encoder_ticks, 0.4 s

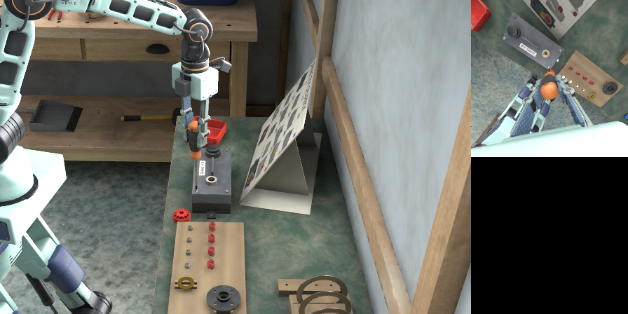R joints -6 16 23 99 -7 67 -30, 444 196 240, 0 0 -100, 88 -48 0, 32. Torso joints 367. Base. Camera 799 -1054 1051, -16 81 -56, 98 22 3
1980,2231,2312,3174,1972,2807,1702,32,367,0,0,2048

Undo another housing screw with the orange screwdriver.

2053,2254,2410,3165,1930,2813,1096,0,366,0,0,2048
